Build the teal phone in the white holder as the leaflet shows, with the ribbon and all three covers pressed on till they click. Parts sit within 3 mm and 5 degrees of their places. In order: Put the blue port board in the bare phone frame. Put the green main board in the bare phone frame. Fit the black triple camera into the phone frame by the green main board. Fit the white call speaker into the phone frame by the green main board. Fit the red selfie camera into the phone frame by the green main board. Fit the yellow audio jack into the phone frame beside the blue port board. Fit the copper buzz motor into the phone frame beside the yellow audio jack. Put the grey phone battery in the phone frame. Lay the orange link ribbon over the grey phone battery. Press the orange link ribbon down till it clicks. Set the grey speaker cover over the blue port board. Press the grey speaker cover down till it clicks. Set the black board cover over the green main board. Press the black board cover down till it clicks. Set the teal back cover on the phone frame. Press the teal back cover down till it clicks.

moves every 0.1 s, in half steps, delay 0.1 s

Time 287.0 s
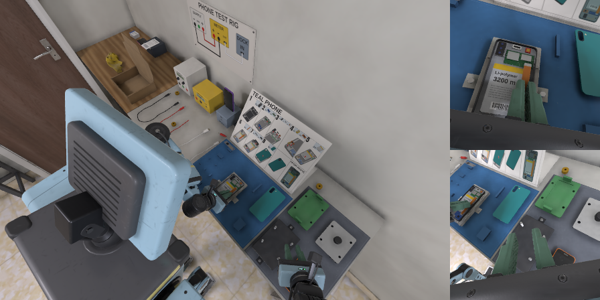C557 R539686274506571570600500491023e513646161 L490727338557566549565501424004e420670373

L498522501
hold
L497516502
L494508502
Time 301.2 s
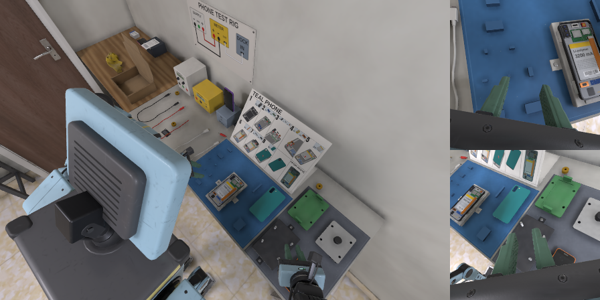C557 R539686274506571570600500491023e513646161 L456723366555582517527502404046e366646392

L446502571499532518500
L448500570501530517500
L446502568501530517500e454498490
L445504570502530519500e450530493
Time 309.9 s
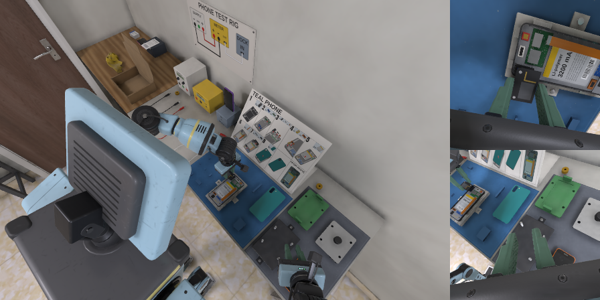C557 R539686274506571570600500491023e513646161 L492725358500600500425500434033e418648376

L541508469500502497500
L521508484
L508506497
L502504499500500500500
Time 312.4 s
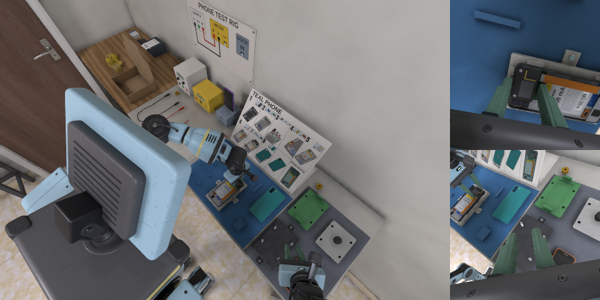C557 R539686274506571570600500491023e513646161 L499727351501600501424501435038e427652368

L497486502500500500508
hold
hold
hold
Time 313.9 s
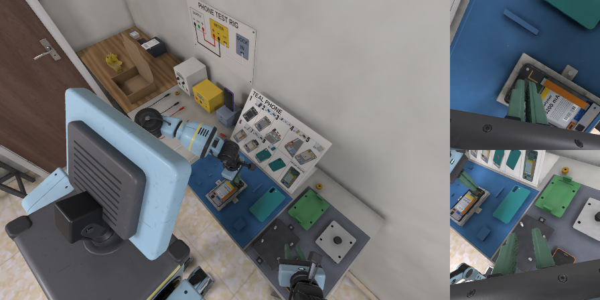C557 R539686274506571570600500491023e513646161 L500724351516598492450502413005e420649375

L500498500492466483500
L501498502494466482500
L502498499495468484500e483482508
L502500499497468482500
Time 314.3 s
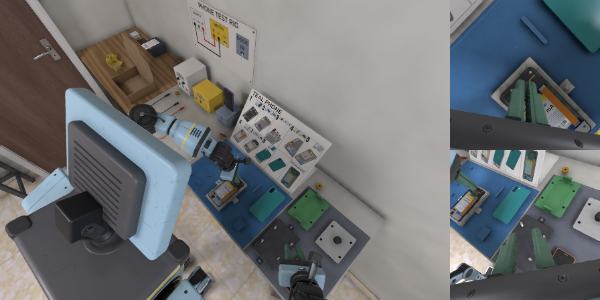C557 R539686274506571570600500491023e513646161 L500724351531595493474501404005e414648378

L502498499497466482500
L499500498498466484500
L500498500499466483500
L500498500502466483500
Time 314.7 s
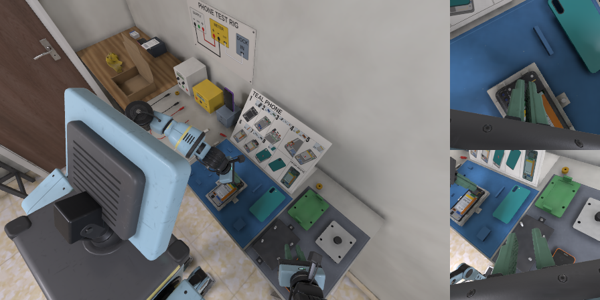C557 R539686274506571570600500491023e513645161 L501724351544590501499502400005e412644379

L500500500502466483500
L502500499502466483500e504510499
L500500500505466484500
L500498500505466484500
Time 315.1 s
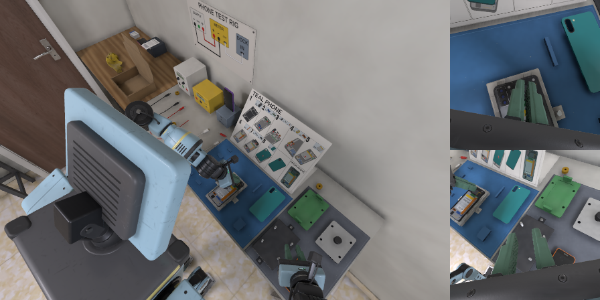C557 R539686274506571570600500491023e513645161 L501724352554583514524502403005e412646379

L500500500505466484500
L501500502508466484500e523522487
L502500499509466486500
L502502499510468487500
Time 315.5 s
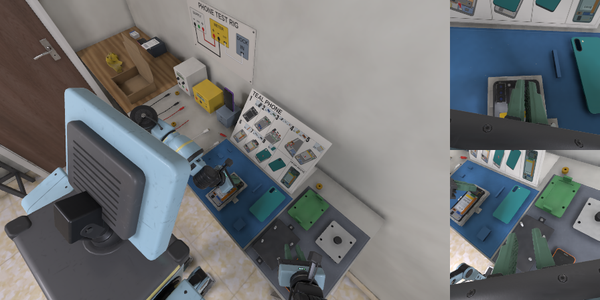C557 R539686274506571570600500491023e513646161 L501723352558575532547502412005e415651378

L499506498509472488500
L500512500507482492500
L500520500503490498500
L498522501
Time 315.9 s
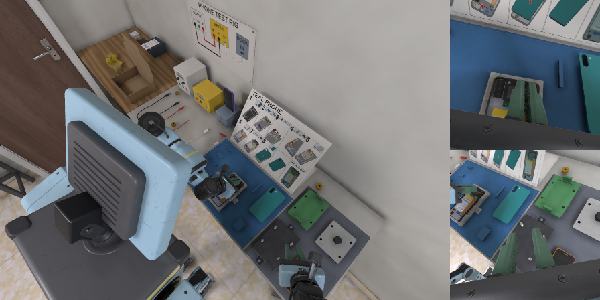C557 R539686274506571570600500491023e513646161 L501725351556567548563502423005e420656374

L500522500e505508496
L499520498
L497524500
hold
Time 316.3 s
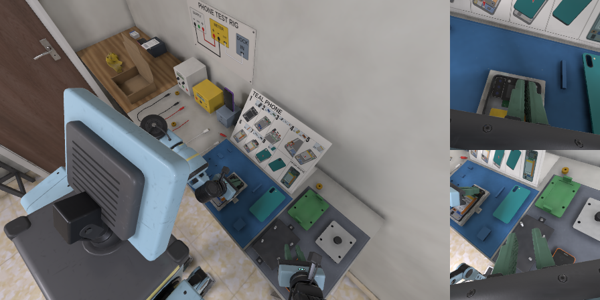C557 R539686274506571570600500491023e513645161 L501727352556566550565502424005e422657373

hold
L497514502
L496504501
L490488497
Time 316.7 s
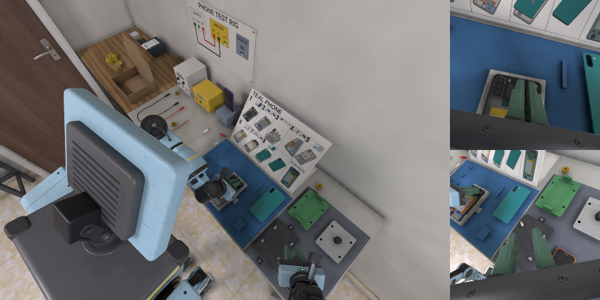C557 R539686273506571570600500491023e513646161 L501727351557565550565502424005e422658373

L484474492498500501540
L480470487500500500540
L479482486498500501540
L487494492498500501540
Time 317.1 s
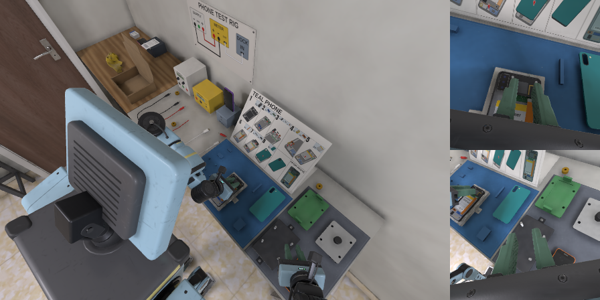C557 R539686274506571570600500491023e513646161 L498723350556566550565502424022e420655374

L494498499500500500534
hold
hold
hold
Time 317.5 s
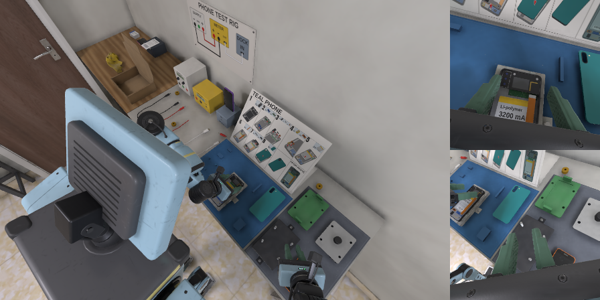C557 R539686274506571570600500491023e513646161 L496722349556567549565502424070e420654375

hold
L494488505e495484504
R500502503500502500540 L482474513e481472512
R498512514500506500540 L465458529500504500500e455462527
R494524532499514498540 L451452542500506500500e432458539
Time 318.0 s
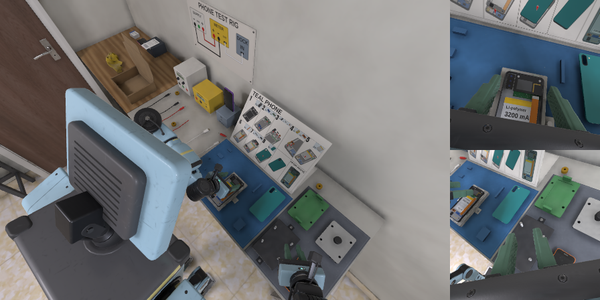C557 R539687274506571570600500491025e513646161 L494719350556567549565502424070e418651376

R490540553499522498540 L442460549500508500500e415464544
R488550564500528500536 L440470550502512499500e406472541
R487556572498532501500 L437474553500514497500e392474537
R487560578498534501500 L432476556500516497500e379478532
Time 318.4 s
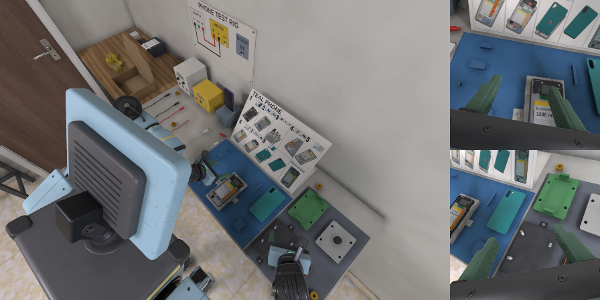C557 R537694284517571568597500477083e523650169 L483710360559566546560502420070e401644385

R486562584500536500500 L429474559500516497500e368482525
R486566584500538500500 L426476558500516500500e361484515
R487564585500540500500 L425474560499516498500e350502504
R485566586499540498500 L426472561500516497500e344522493
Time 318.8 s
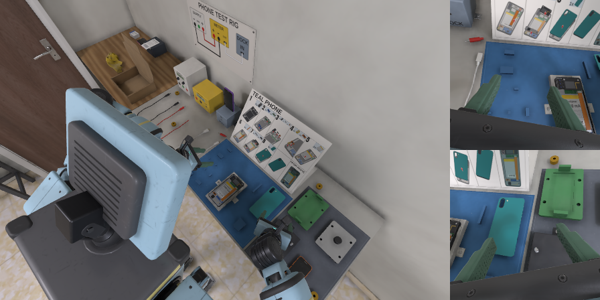C557 R534709304535572560586501449090e540667194 L466704374566566537548501412070e373640391

R485568582499538498500 L427474563500516497500e353532479
R484566575499534498500 L429472562500516497500
R488556557499528498500 L437476553500514497500
R494544532498518501500 L455486537502510499500e425522471
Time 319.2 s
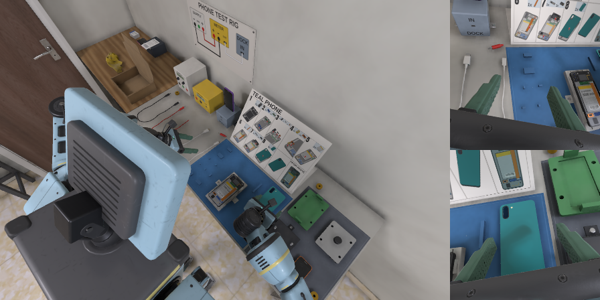C557 R531723321550572549570501429090e543686224 L450699387571565529538500407070e341644387

R499524516e495512526 L474490522e457520483
R501510504 L490498507500502500500
hold
hold
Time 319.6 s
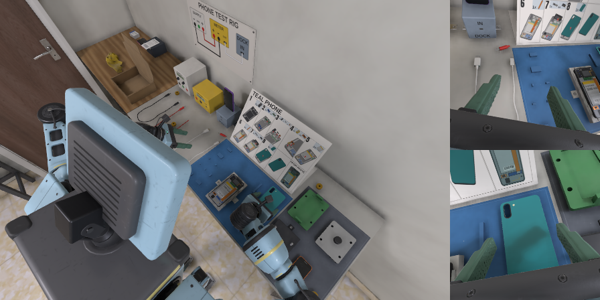C557 R530727324552572546566501425090e541691232 L445697391572564526534500406070e330647383

hold
R502508503
R508516507499498498500
R507520510
R506520508500498500500
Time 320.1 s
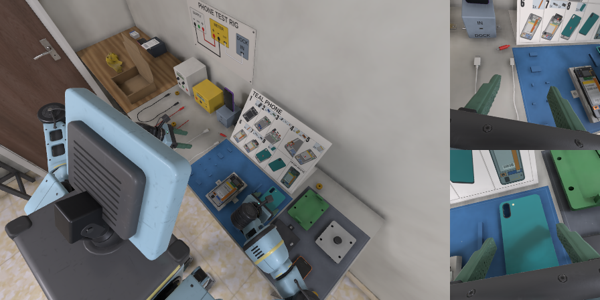C557 R531729325552572546566500425090e541691232 L445697391572564526534500406070e330647383

R502516503
R502508499500498500500
R500502500
hold
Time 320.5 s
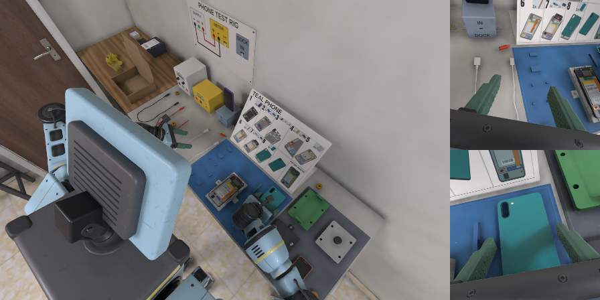C557 R532732325551572547567500426090e540692231 L445697391572564526534500406070e330647383

R500502500500500500497
R500500500500500500497
R500500500500500500497
R500500500500500500497
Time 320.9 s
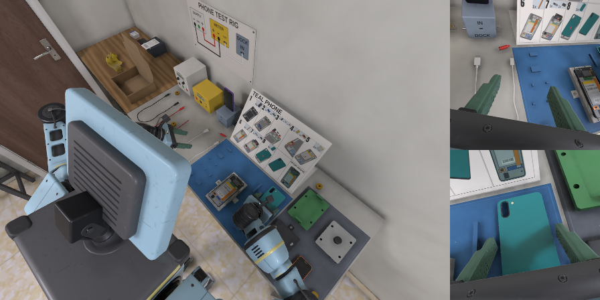C557 R532732326551572547568500426087e540692231 L445697391572564526534500406070e330647383

R500500500500500500497
R500500500500500500497
R500500500500500500497
R500500500500500500497
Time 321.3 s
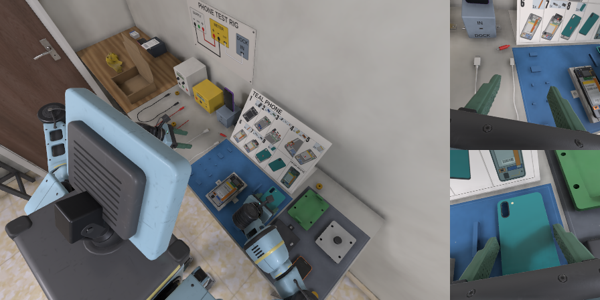C557 R532732326551572547568500426081e540692231 L445697391572564526534500406070e330647383

R500500500500500500497
R500500500500500500497
hold
R500500500500500500497
R500500500500500500497
R500500500500500500497
R500500500500500500497
R500500500500500500497
R500500500500500500497
R500500500500500500497
R498494501500500500497
R496488501500500500497
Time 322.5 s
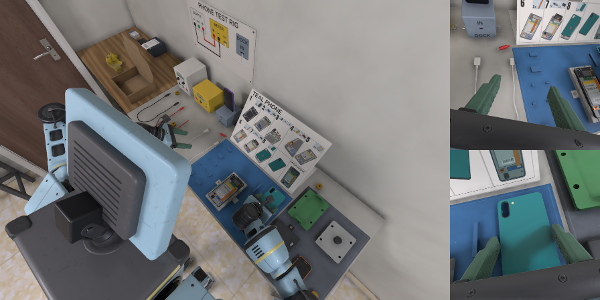C557 R532732326551572547568500426078e540692231 L445697391572564526534500406070e330647383

R480474503500500500497
R458466507500502500497
R431470512
R412482514e484506572
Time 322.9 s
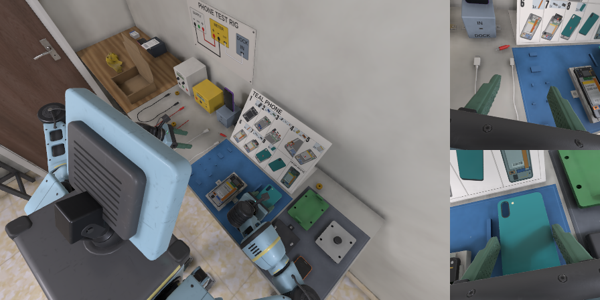C557 R527727326551572547567500426078e540692235 L445697391572564526534500406070e330647383

R401490515e488486590
R399496516500502500500e483472601
R398500517498502501497e474468608
R399500516498502501497e464466608
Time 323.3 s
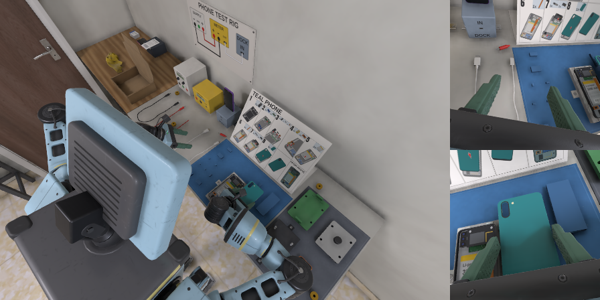C557 R505725330552572547566500425078e537691253 L445697391572564526534500406070e330648383

R410504513498502501497e458470597
R423506511500502500497e459472581
R450508508500500500497e470480553
R475510504500500500497e485488527
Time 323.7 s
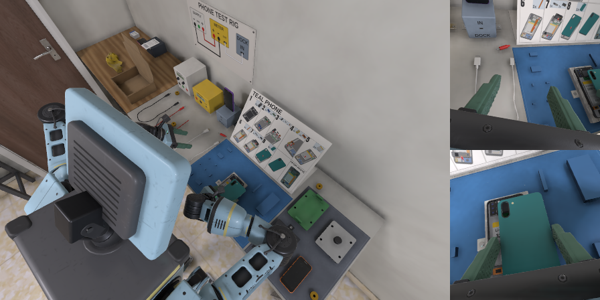C557 R486725333553572546566500424078e529684274 L445697391572564526534500406070e330647383

R491508502500500503497e496494508
R497502500500498503497
R500500500500500500497
hold
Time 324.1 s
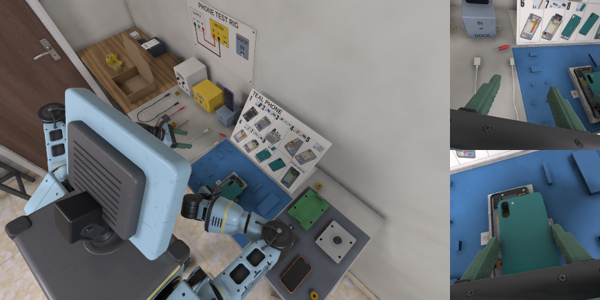C557 R485727333552572546566500425078e527682278 L445697391572564526534500406070e330647383

hold
R501500502
R502500506e502484506
R502502509e503476510
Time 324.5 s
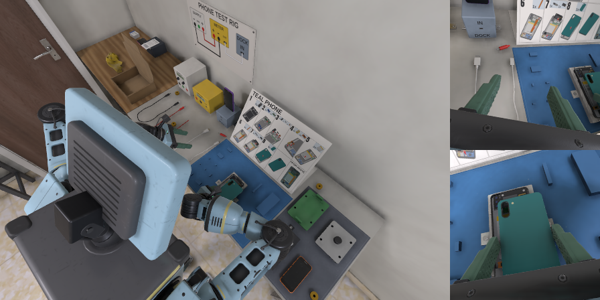C557 R485727334552572546565500424078e527682278 L445697391572564526534500406070e330647383

R503502510e502478509
R504502512e500482507
R504500515e500480507
R502502513e499482508
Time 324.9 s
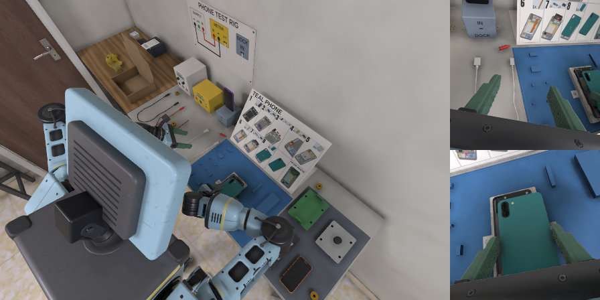C557 R485727336553572546565500424078e527678280 L445697391572564526534500406070e330647383

R502504513e499482508
R502504513500498500500e499480508
R502502513e499480508
R504502512e499482508
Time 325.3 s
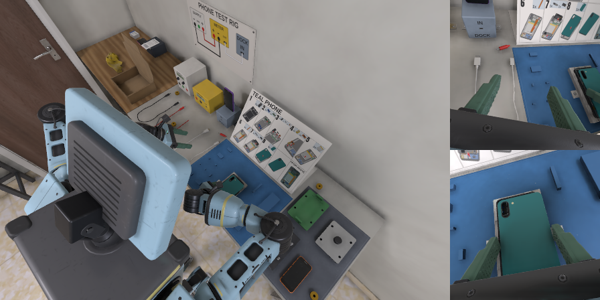C557 R486728339552572546566500425078e526673282 L445697391572564526534500406070e330647383

R504502512e498482507
R503504510e496482508
R502502509e496482508
R500504503e498484507
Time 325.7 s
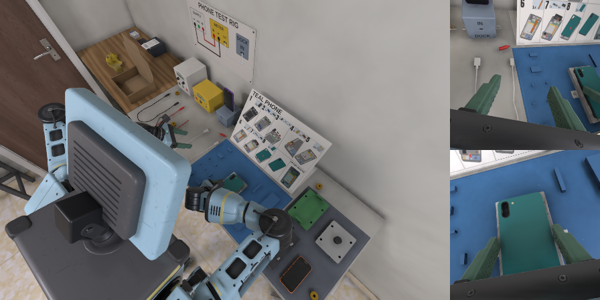C557 R487728341552572546566500425078e526669284 L445697391572564526534500406070e330647383

R500502500e496484505
Re498490504
hold
hold
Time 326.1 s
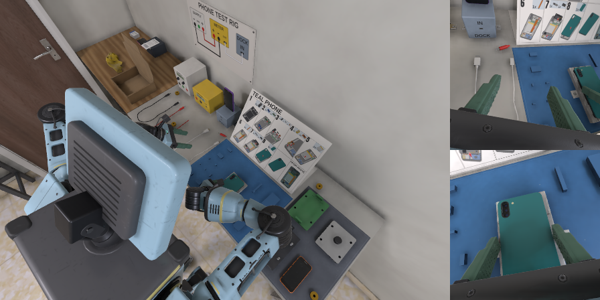C557 R487729342552572546566500425078e525666285 L445697391572564526534500406070e330647383

hold
hold
R500502500500500500510
R500502500500500500505
hold
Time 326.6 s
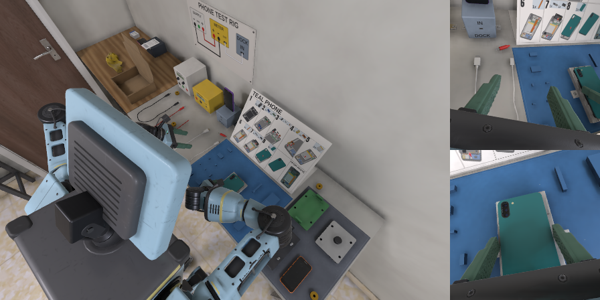C557 R487729342552572546566500425079e525667285 L445697391572564526534500406070e330648383

hold
R500498500
R500494500
R500488500
R499484498
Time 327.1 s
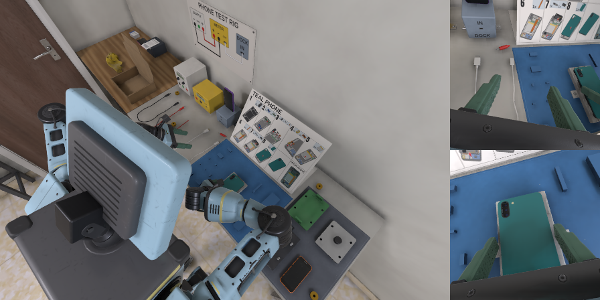C557 R487729342552572546566500425083e525666285 L445697391572564526534500406070e330648383

R496482498500500500507
R496488498
hold
hold
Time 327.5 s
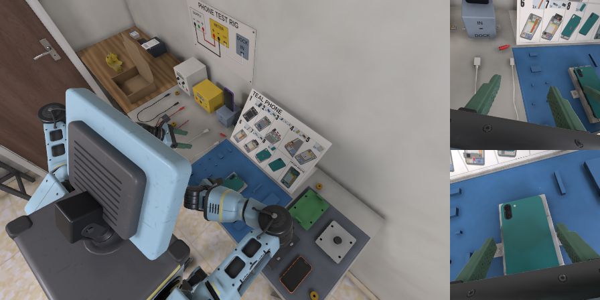C557 R486725341552572546566500425090e525665285 L445697391572564526534500406070e330648383

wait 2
R504506502500500500460
R507510502500500500460
R506508501500500500460
R501504502500500500460
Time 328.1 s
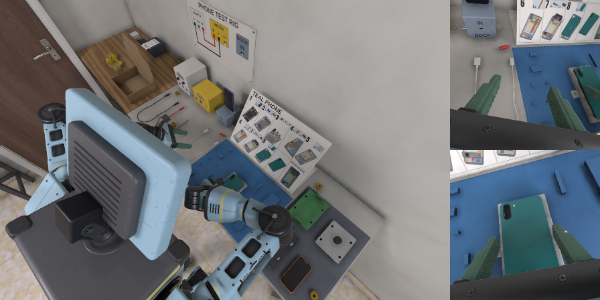C557 R487727341552572546566500425071e526666285 L445697391572564526534500406070e330648383

R500504500500500500460
R500506500500500500464
R500510500
R500514500
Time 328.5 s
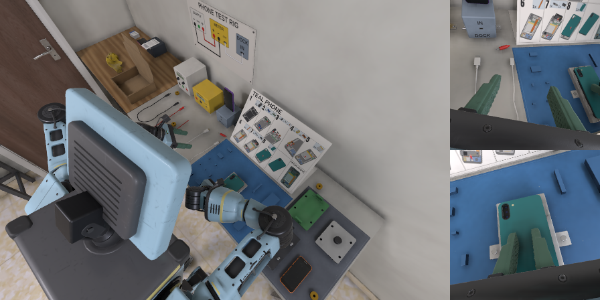C557 R487728341552572546566500425014e526666285 L445697391572564526534500406070e330648383

R500518500
R500526500 L501500502
R500528500
R500530500
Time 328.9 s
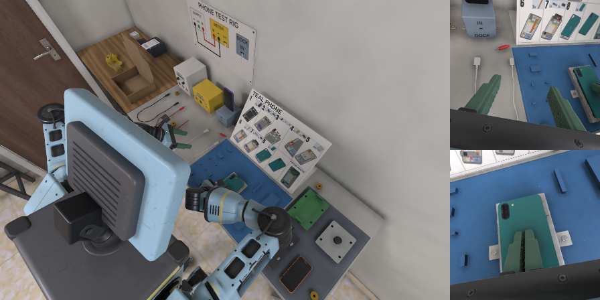C557 R487728341553570547566500425003e525667285 L445697391572564526534500406070e330647383

hold
hold
R502522496
R504514495
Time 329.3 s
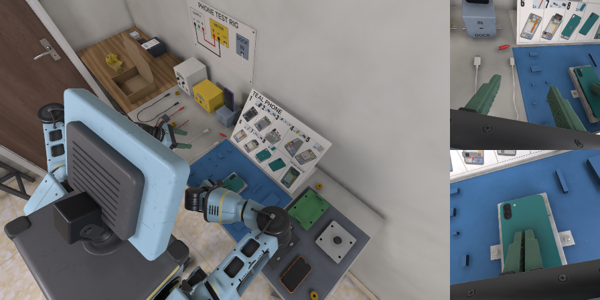C557 R487729342554570548566501425003e525668285 L445697391572564526534500406070e330647383

R503500498e505490496
R500486497495500504540e503482498
R498480497497500502540
R495484496498500501540
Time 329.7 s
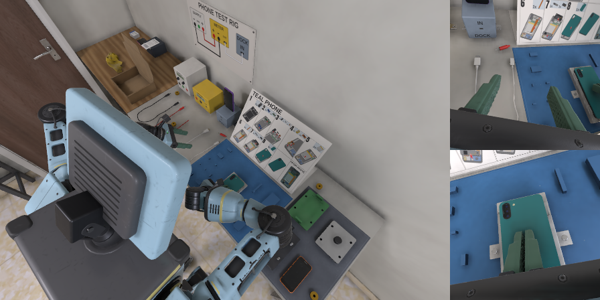C557 R487728342553571546566500425003e525666285 L445697391572564526534500406070e330647383

R497494500500500500540
R500500500500500500540
R500500500500500500540
R500500500500500500540
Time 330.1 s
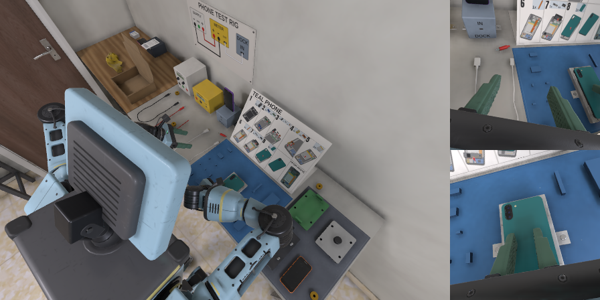C557 R486725341552572546566500425033e525665285 L445697391572564526534500406070e330647383

R500500500500500500540
R500502500500500500528
hold
hold
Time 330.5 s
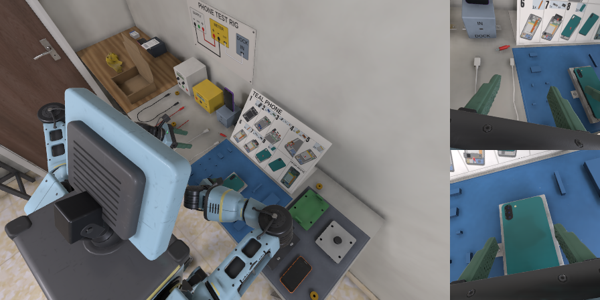C557 R486725341552572546566500425090e525665285 L445697391572564526534500406070e330647383

hold
R506488495
R516472488
R531456479500496500500
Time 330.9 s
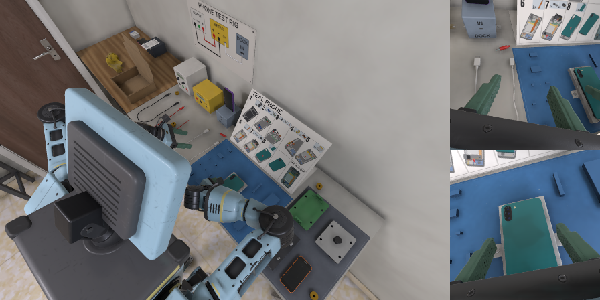C557 R487724341552572546566500425090e526664284 L445697391572564526534500406070e330647383

R547450469502490499500
R565456460502482499500e563454412
R578466451502472499500e571456378
R584472446503468498500e569464350
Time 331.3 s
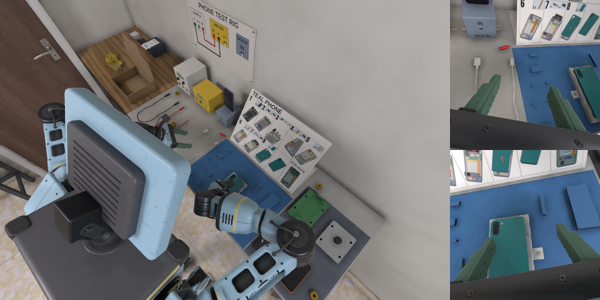C557 R496715334549571550572500430090e536656272 L445697391572564526534500406070e330647383

R583476444503466498500e557474331
R583474444503466498500e536480319
R583476444503468498500e517494311
R586472445504468499500e493500312
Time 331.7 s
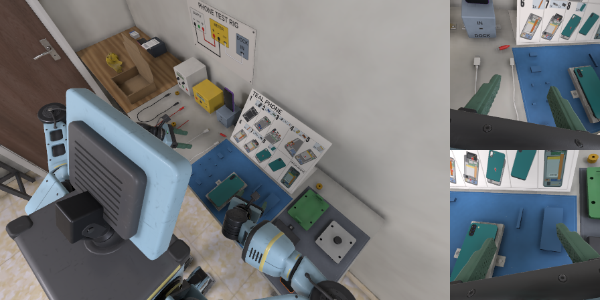C557 R516709321534569564588500453090e547650236 L445697391572564526534500406070e330648383

R579478445503468500500e476508330
R561480458504474499500e471508379
R541488474503482498500
R522494489
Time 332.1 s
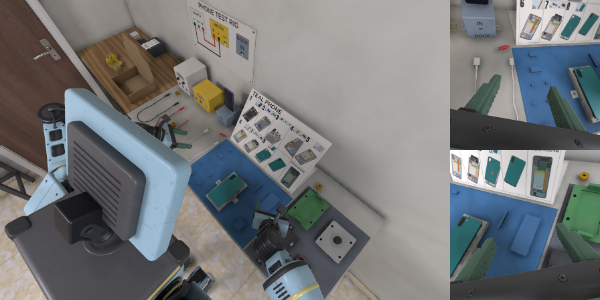C557 R531704311521567571596500472090e543651201 L445697391572564526534500406070e330647383

hold
hold
hold
hold
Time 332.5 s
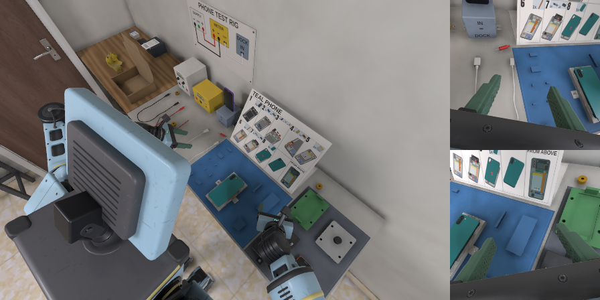C557 R533703310520567572597500474090e542651197 L445697391572564526534500406070e330647383

hold
hold
hold
hold
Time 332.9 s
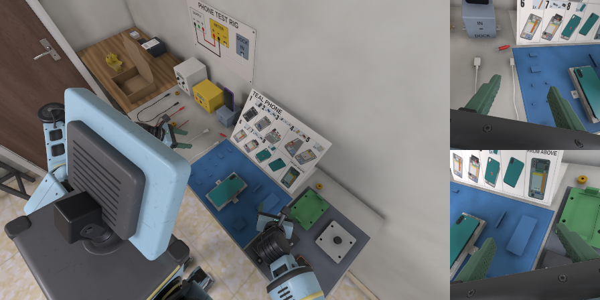C557 R533703310520567572597500474090e542651197 L445697391572564526534500406070e330647383

hold
hold
hold
hold
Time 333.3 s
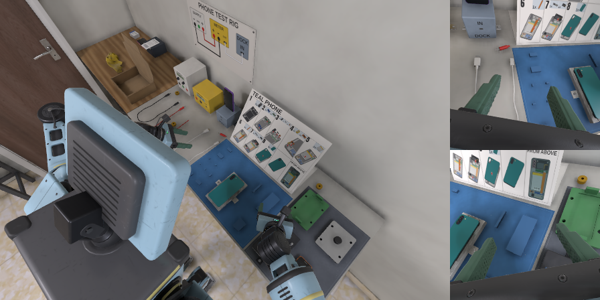C557 R533703310520567572597500474090e542651197 L445697391572564526534500406070e330647383

done
